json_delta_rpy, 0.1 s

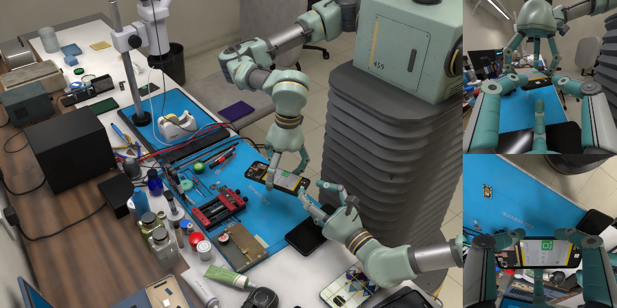R 457 -21 105, 12 2 -99, 3 100 2, 74, tips 0 -35 145, 29 18 145, -59 30 146. L 447 81 103, -4 -100 9, -89 7 45, 47, tips 0 31 146, 27 -15 146, -29 -17 146. Camera 963 594 844, -39 -66 -64, -83 55 -7

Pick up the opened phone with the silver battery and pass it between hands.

{"right": {"position": {"x": -0.5, "y": 0.7, "z": -5.0}, "rotation": {"roll": 0.2, "pitch": 0.5, "yaw": -1.8}, "grip": 0.40}, "left": {"position": {"x": -6.0, "y": 15.6, "z": 5.0}, "rotation": {"roll": 1.8, "pitch": 0.1, "yaw": 1.1}, "grip": 0.45, "thumb": {"thumb_x": 0.0, "thumb_y": 7.2, "thumb_z": -0.1}, "index": {"index_x": 6.5, "index_y": -3.8, "index_z": 0.1}, "middle": {"middle_x": -6.4, "middle_y": -3.4, "middle_z": 0.2}}}
